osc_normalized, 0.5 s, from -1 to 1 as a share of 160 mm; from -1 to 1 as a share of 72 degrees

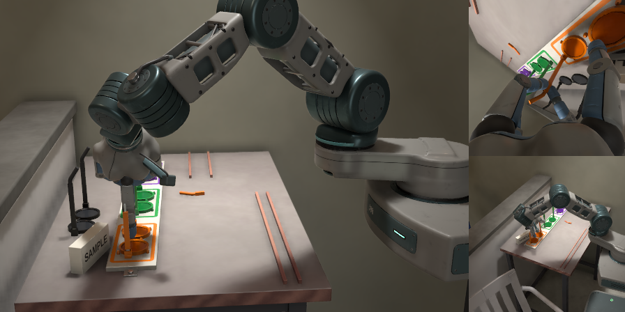R 602 -135 108, -7 -70 -71, 99 -11 1, 1, tips 0 -9 156, 102 0 154, 0 11 157, -99 0 156. Base. Camera 657 936 494, -22 -93 -31, -97 23 0

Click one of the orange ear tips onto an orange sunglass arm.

[0.002, -0.001, -0.032, 0.000, 0.000, 0.000, 1.00, 0.000, 0.008, -0.004, -0.019, 0.000, 0.006, 0.000, 0.000, 0.000, 0.006, 0.000, -0.001, 0.000, 0.000, 0.000]
